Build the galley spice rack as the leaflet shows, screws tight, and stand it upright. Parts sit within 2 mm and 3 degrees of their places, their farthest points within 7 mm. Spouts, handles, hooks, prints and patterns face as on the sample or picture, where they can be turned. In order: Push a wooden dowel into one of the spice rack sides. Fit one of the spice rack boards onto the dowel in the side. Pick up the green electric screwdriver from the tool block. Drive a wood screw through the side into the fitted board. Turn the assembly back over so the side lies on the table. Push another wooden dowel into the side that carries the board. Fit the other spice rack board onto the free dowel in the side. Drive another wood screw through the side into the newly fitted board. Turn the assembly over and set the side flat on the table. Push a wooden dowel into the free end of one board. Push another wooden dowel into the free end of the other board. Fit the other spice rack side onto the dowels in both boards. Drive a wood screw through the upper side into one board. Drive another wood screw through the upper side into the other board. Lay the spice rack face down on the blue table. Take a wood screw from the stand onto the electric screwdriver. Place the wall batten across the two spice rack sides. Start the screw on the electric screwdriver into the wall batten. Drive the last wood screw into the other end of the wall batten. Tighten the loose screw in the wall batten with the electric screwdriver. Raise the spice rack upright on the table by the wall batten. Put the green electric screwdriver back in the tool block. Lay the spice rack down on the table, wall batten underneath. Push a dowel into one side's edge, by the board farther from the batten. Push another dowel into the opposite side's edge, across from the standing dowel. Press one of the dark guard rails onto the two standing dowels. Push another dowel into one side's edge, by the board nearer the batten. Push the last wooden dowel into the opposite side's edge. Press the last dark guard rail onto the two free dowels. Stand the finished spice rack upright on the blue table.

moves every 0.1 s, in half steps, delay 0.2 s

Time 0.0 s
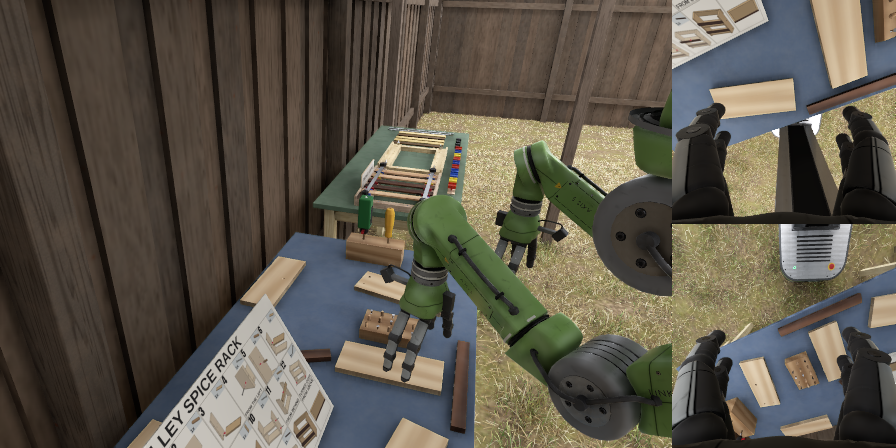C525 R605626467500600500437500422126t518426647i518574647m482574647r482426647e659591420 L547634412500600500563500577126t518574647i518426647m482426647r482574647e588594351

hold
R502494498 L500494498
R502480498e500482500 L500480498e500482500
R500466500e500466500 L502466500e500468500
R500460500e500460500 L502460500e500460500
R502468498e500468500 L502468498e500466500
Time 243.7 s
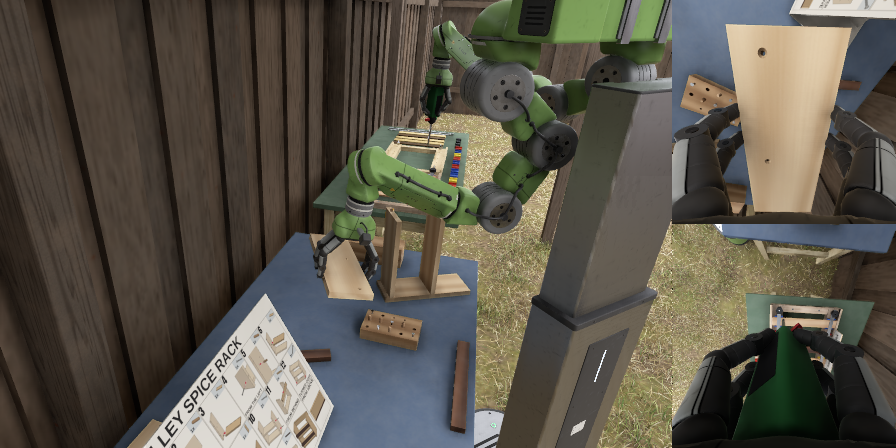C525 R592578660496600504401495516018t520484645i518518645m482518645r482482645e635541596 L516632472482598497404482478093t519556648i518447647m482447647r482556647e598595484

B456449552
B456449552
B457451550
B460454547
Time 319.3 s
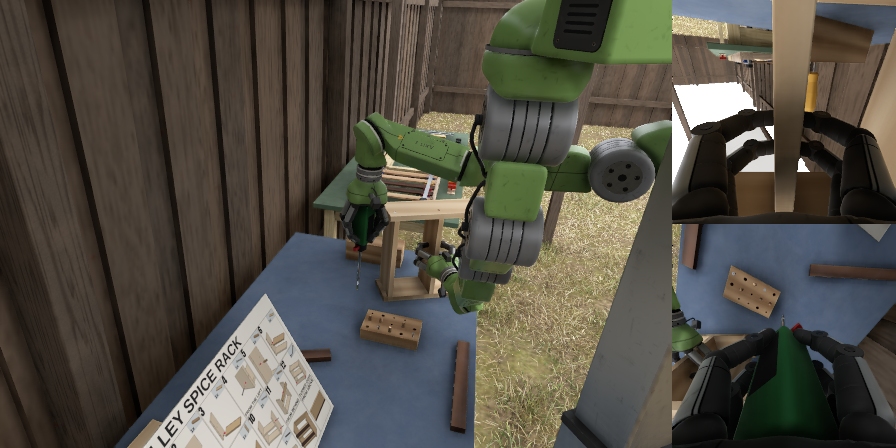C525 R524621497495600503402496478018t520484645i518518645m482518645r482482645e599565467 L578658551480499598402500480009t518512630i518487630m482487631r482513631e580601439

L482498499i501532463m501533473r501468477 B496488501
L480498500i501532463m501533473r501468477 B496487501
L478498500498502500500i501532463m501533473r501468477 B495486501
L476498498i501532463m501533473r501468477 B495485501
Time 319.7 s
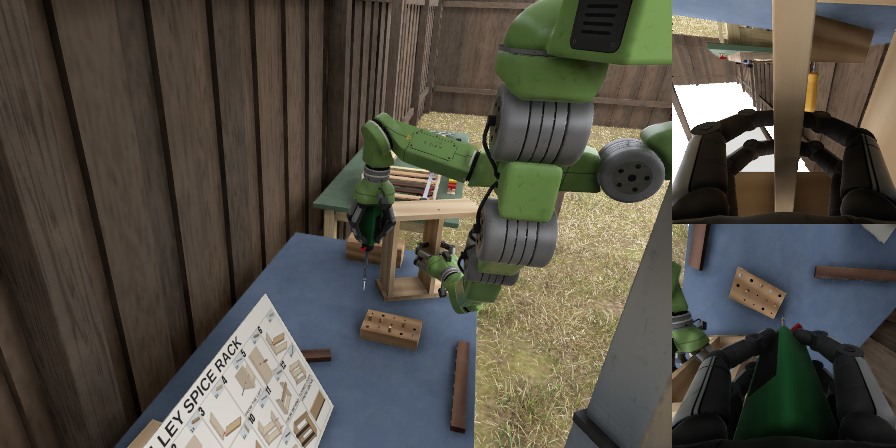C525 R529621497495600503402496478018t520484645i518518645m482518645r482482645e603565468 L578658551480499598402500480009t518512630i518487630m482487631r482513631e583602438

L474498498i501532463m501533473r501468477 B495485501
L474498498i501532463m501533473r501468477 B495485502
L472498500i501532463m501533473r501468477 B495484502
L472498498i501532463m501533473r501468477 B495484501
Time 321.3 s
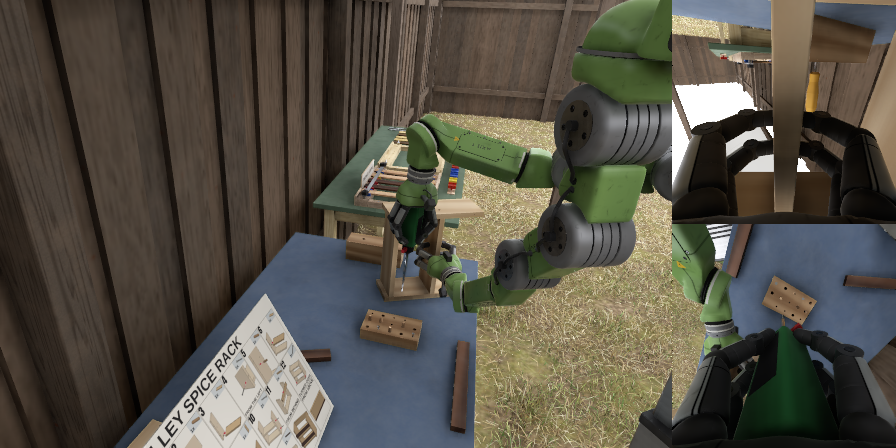C525 R553621497495600503403496477018t520484645i518518645m482518645r482482645e628565468 L578658551480499598402500480009t518512630i518487630m482487631r482513631e599603436

L492498499i501532463m501533473r501468476 B498494500
L496498498i501532463m501533473r501468476 B499496500
L498498500i501532463m501533473r501468476 B499497500
Li501532463m501533473r501468476
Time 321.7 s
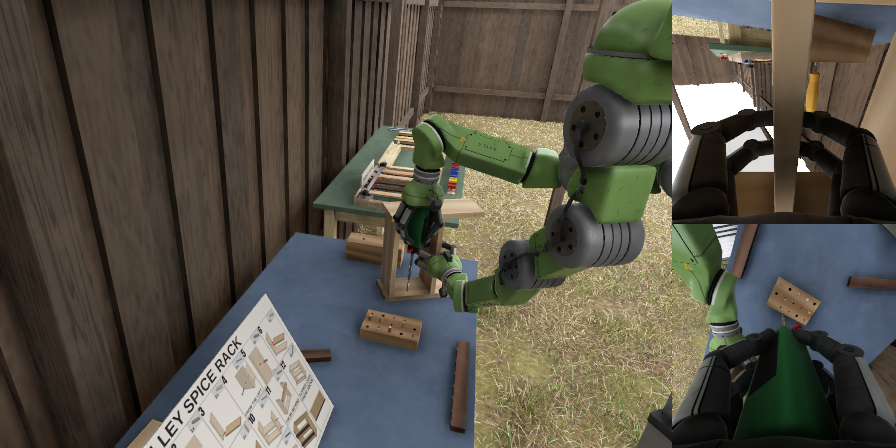C525 R556621497495600503403496477018t520484645i518518645m482518645r482482645e632565468 L579658551480499598402500480009t518512630i518487630m482487631r482513631e602603437

Li501532463m501533473r501468476
Li501532463m501533473r501468476
Li501532463m501533473r501468476
Li501532463m501533473r501468476
Li501532463m501533473r501468476
Li501532463m501533473r501468476
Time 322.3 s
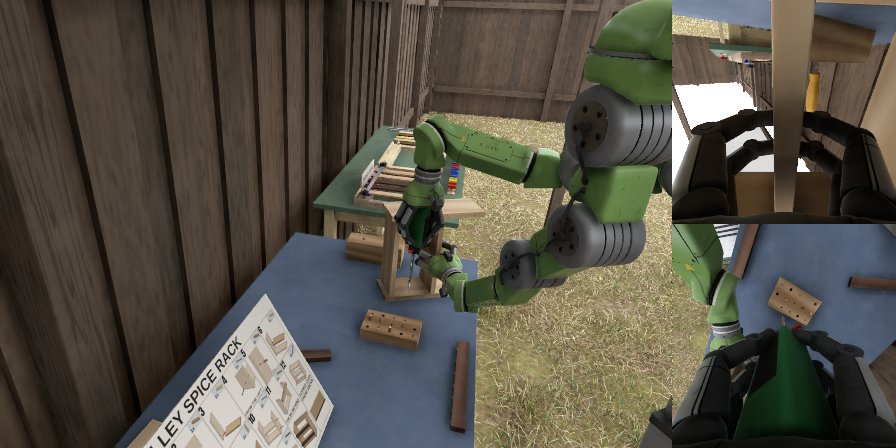C525 R557621497495600503403496477018t520484645i518518645m482518645r482482645e632565468 L579658551480499598402500480009t518512630i518487630m482487631r482513631e602603437

Li501532463m501533473r501468476
Li501532463m501533473r501468476
Li501532463m501533473r501468476
Li501532463m501533473r501468476
R506492502 L504498498500500500500i501532463m501533473r501468476
R509482507 Li501532463m501533473r501468476
R511472517498502498500 Li501532463m501533473r501468476
R514460525 Li501532463m501533473r501468476
R516450531496500496500 L502498500i501532463m501533473r501468476
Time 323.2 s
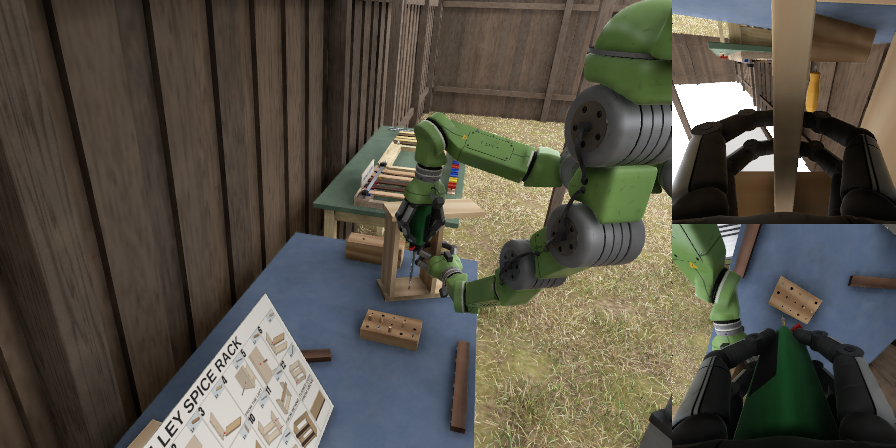C525 R557620498495600503403496477018t520484645i518518645m482518645r482482645e633565469 L579658551480498598402500480009t518512630i518487630m482487631r482513631e602603437

R519440539496502496500 Li501532463m501533473r501468476
R524430546496502496500 Li501532463m501533473r501468476
R528422552496502496500 Li501532463m501533473r501468476
R533412558494502496500 Li501532463m501533473r501468476
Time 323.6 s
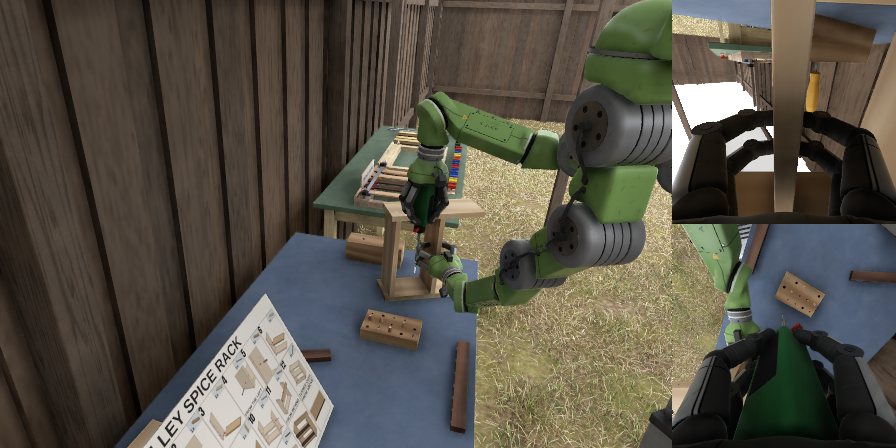C525 R560609506498600500402498478018t520484645i518518645m482518645r482482645e632558473 L579658551480498598402500480009t518512630i518487630m482487631r482513631e602603437

R539402565494504496500 Li501532463m501533473r501468476
R543400569496504496500 Li501532463m501533473r501468476
R546402571 Li501532463m501533473r501468476
R548410571500502500500e513440545 Li501532463m501533473r501468476
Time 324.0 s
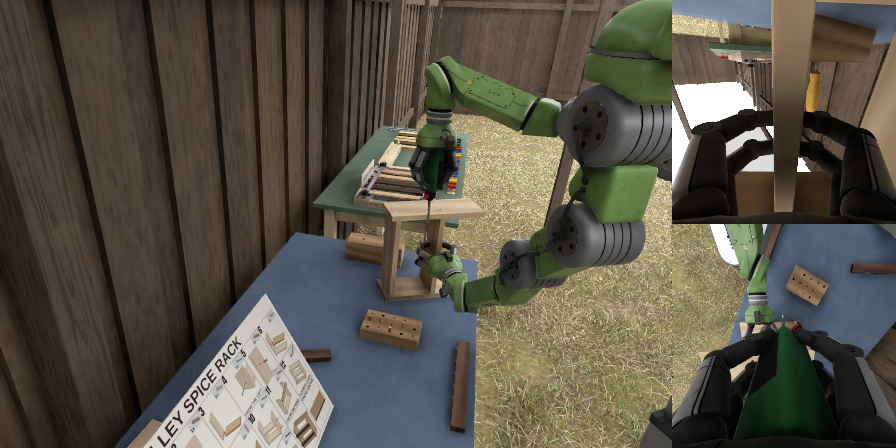C525 R567591519500600496402499480018t520484645i518518645m482518645r482482645e633544482 L579658551480498598402500480009t518512630i518487630m482487631r482513631e602603437

R548428573502504502500e515460543 Li501532463m501533473r501468476
R545454569506504502500 Li501532463m501533473r501468476
R539482561508504501500 Li501532463m501533473r501468476
R530504546508502501500 Li501532463m501533473r501468476
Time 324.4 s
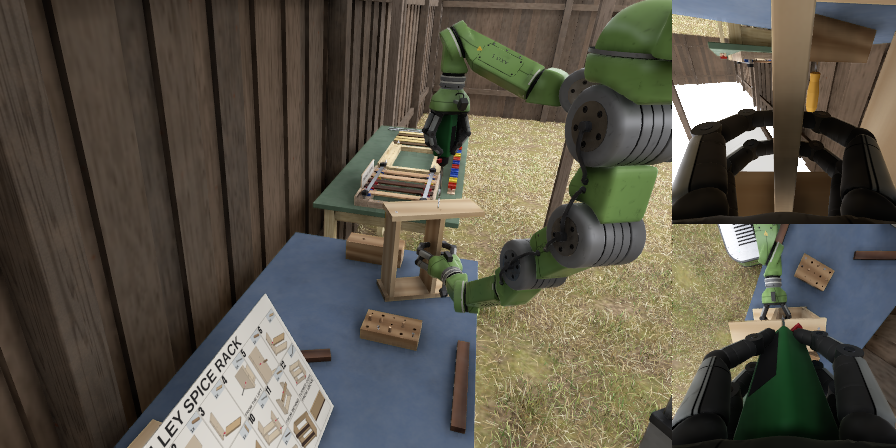C525 R576575535500600496402499483018t520484645i518518645m482518645r482482645e636531491 L579658551480498598402500480009t518512630i518487630m482487631r482513631e602603437

R520518527506502502500 Li501532463m501533473r501468476
R511520509504502502500 Li501532463m501533473r501468476
R506512500 Li501532463m501533473r501468476
Li501532464m501533473r501468476
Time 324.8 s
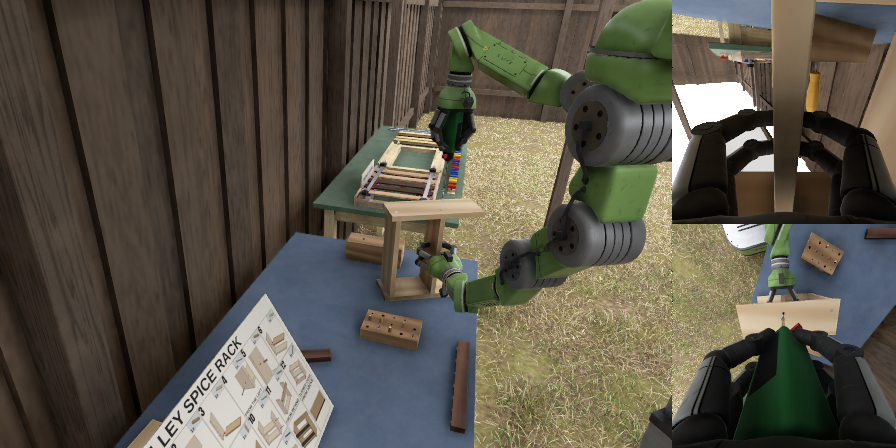C525 R581576544499600500401499484018t520484645i518518645m482518645r482482645e639532495 L579658551480498598402500480009t518512630i518487630m482487631r482513631e602603437

R504498496502500500500 Li501532464m501533473r501468476
Li501532464m501533473r501468476
Li501532464m501533473r501468476
Li501532464m501533473r501468476
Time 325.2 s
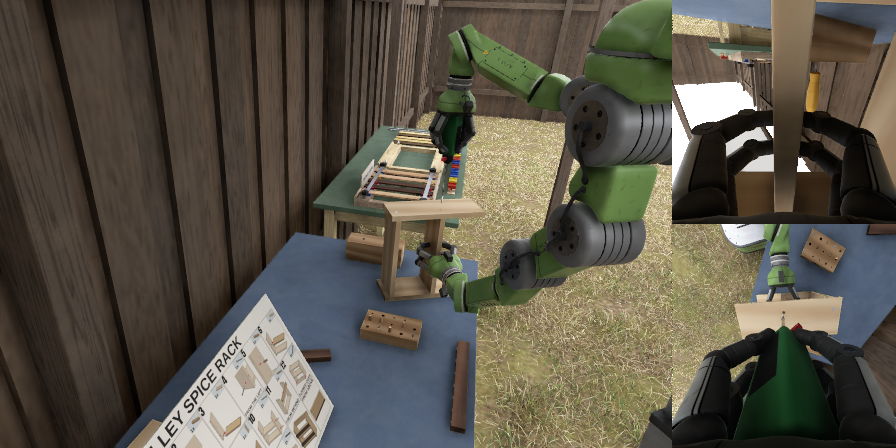C525 R581578544498600501401499485018t520484645i518518645m482518645r482482645e639535495 L579658551480498598402500480009t518512630i518487630m482487631r482513631e602603437

Li501532464m501533473r501468476
R508494497 Li501532464m501533473r501468476
Li501532464m501533473r501468476
Li501532464m501533473r501468476
Li501532464m501533473r501468476
Li501532464m501533473r501468476
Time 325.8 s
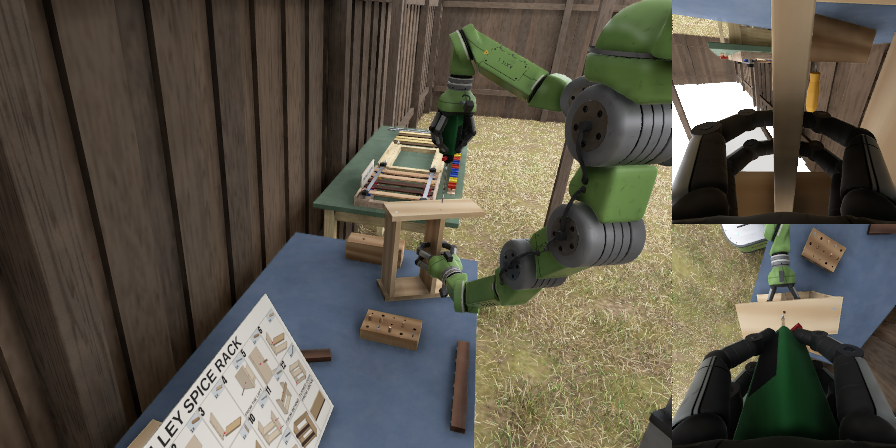C525 R581577544499600502401499485018t520484645i518518645m482518645r482482645e640535494 L579658551480498598402500480009t518512630i518487630m482487631r482513631e602603437

R504498496 Li501532464m501533473r501468476
R504502494 Li501532464m501533473r501468476
R501510492 Li501532464m501533473r501468476
R502516494500498502500 Li501532464m501533473r501468476
R504520494 Li501532464m501533473r501468476
R504516496 Li501532464m501533473r501468476
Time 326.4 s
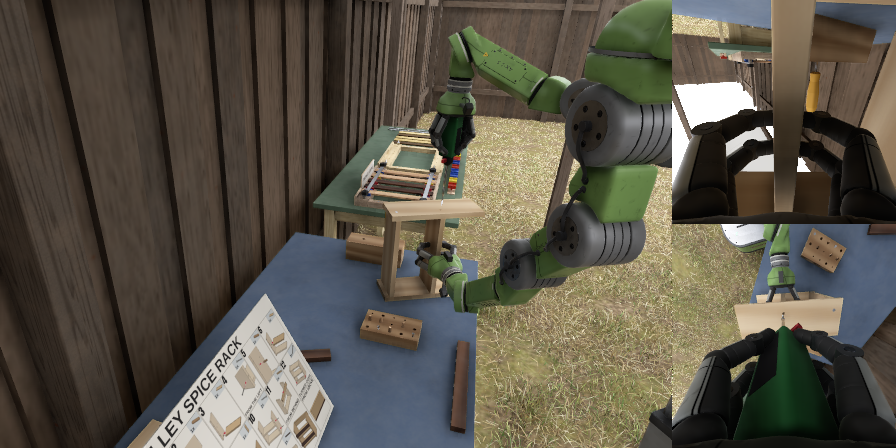C525 R581579543499600502401499484018t520484645i518518645m482518645r482482645e639536494 L579658551480498598402500480009t518512630i518487630m482487631r482513631e602603437

R504516498 Li501532464m501533473r501468476
R504506498 Li501532464m501533473r501468476
R506502498 Li501532464m501533473r501468476
Li501532464m501533473r501468476
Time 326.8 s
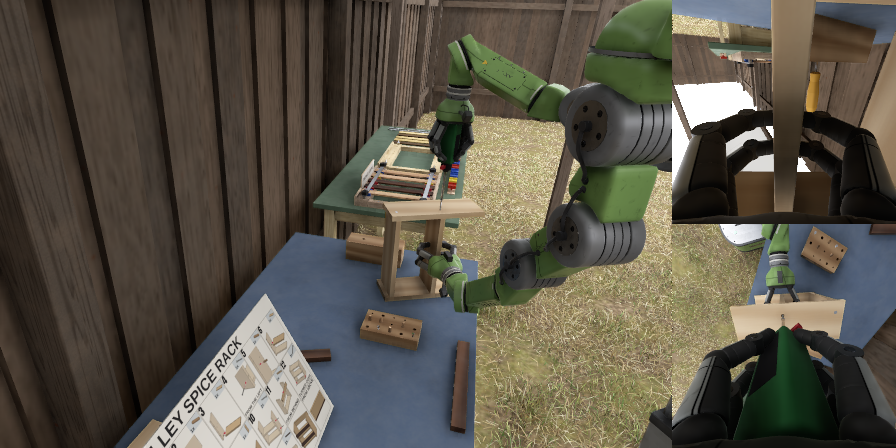C525 R580584543498600502401498484018t520484645i518518645m482518645r482482645e640540494 L579658551480498598402500480009t518512630i518487630m482487631r482513631e602603437

Li501532464m501533473r501468476
Li501532464m501533473r501468476
R504504496 Li501532464m501533473r501468476
R504512496500502500500 Li501532464m501533473r501468476
R504516496 Li501532464m501533473r501468476
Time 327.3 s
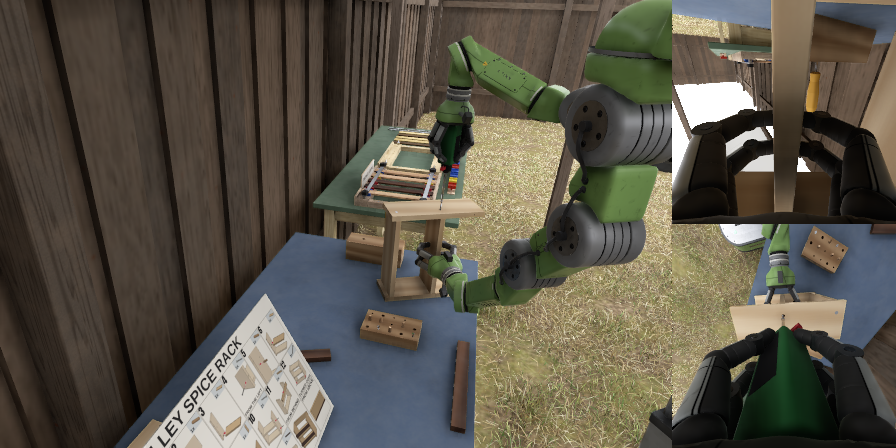C525 R581584543498600502401498484018t520484645i518518645m482518645r482482645e640541494 L579658551480498598402500480009t518512630i518487630m482487631r482513631e602603437

R504512498500500500500 Li501532464m501533473r501468476
R504508498 Li501532464m501533473r501468476
R506510498 Li501532464m501533473r501468476
R506512498 Lt500479483i501532464m501533473r501468476
